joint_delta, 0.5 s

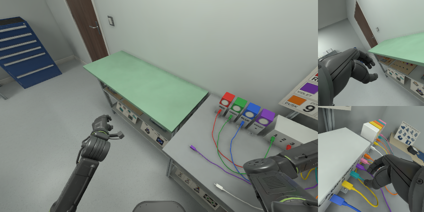R joints 31 20 69 75 -47 -72 63, 293 -726 940, 20 -16 -97, -66 -75 -1, 23, tips 12 22 105, 19 56 106, 6 58 106, -8 35 52, -18 34 47. L joints -11 22 -12 133 -23 -65 60, 466 237 1015, 52 -2 -85, -76 -47 -45, 21, tips 12 -23 104, 20 -56 105, 6 -56 105, -8 -34 55, -18 -33 50. Torso joints 844. Base. Head 0 48. Camera 131 -2 1513, 67 0 -74, 0 -100 0

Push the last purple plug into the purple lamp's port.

R540426580637461514386499t500500500i500500499m500499500r500500503l501499503 L500500500500500501500501t500500500r500500500l500500500 B500500500
